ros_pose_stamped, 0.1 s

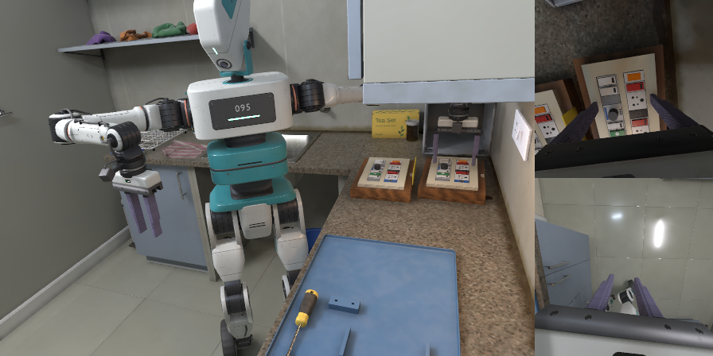R 420 -301 174, 0 0 -100, -61 -79 0, 46. L 79 773 76, 0 -1 -100, 56 83 0, 120. Base. Camera 1340 -59 666, -92 8 -39, 14 98 -11
right_pose: {position: {x: 0.4196, y: -0.3013, z: 0.1742}, orientation: {x: -0.947, y: 0.320, z: 0.001, w: 0.001}}
right_gripper: {position: 0.0456}
left_pose: {position: {x: 0.0790, y: 0.7726, z: 0.0762}, orientation: {x: 0.293, y: 0.956, z: -0.004, w: 0.003}}
left_gripper: {position: 0.1201}
base: {forward: 0.0000, left: 0.0000, turn_left: 0.000}

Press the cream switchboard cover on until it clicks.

left_pose: {position: {x: 0.0830, y: 0.7705, z: 0.0757}, orientation: {x: 0.293, y: 0.956, z: -0.004, w: 0.004}}
